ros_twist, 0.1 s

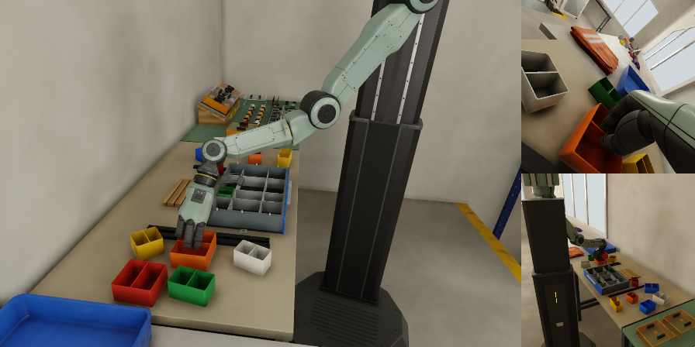R 548 -451 56, 8 -19 -98, 97 23 3, 0, tips 20 46 149, 31 65 151, 8 65 150, -13 49 79. Base. Camera 1214 -26 653, -85 -30 -43, -35 94 4

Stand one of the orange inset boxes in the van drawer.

twist: {linear: {x: -0.002, y: 0.001, z: 0.120}, angular: {x: 0.00, y: 0.00, z: 0.00}}
gripper: {position: 0.000}
thumb: {thumb_x: 0.001, thumb_y: 0.062, thumb_z: -0.022}
index: {index_x: -0.009, index_y: -0.029, index_z: -0.006}
middle: {middle_x: 0.001, middle_y: -0.022, middle_z: -0.010}
ring: {ring_x: 0.000, ring_y: 0.000, ring_z: -0.020}
cmd_vel: {linear: {x: 0.000, y: 0.000}, angular: {z: 0.00}}
